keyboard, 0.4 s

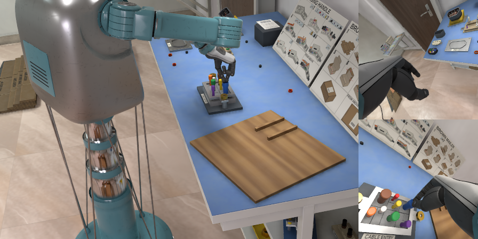R 106 843 1637, 0 100 1, 99 0 -17, 0, tips 14 41 124, 17 51 126, 6 44 67. L -401 702 2139, 0 100 0, -36 0 -93, 26, tips 15 -18 124, 15 -75 125, 7 -43 74. Base. Camera 949, -4 52 85, 100 8 0

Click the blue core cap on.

R> a13 r8 w30 middle 0 1 -1
